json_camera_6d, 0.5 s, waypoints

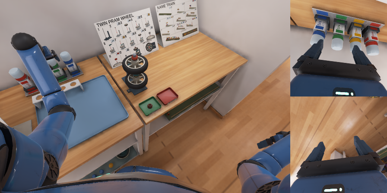R 679 274 708, 0 58 82, -99 -10 7, 94. L -539 -191 721, -31 8 95, -84 45 -31, 94. Base. Head 7 55. Camera 1447, 0 -57 -82
{"right": {"position": [0.679, 0.274, 0.708], "rotation": [-0.123, 0.812, -0.571, -0.992, -0.101, 0.071], "gripper": 0.094}, "left": {"position": [-0.539, -0.191, 0.721], "rotation": [0.449, 0.891, 0.074, -0.837, 0.448, -0.314], "gripper": 0.094}, "base": [0.000, 0.000, 0.000], "head": [0.124, 0.959]}

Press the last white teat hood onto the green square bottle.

{"right": {"position": [0.679, 0.274, 0.708], "rotation": [-0.123, 0.812, -0.570, -0.992, -0.101, 0.071], "gripper": 0.094}, "left": {"position": [-0.534, -0.189, 0.713], "rotation": [0.450, 0.890, 0.070, -0.837, 0.447, -0.314], "gripper": 0.094}, "base": [0.000, 0.000, 0.000], "head": [0.123, 0.959]}
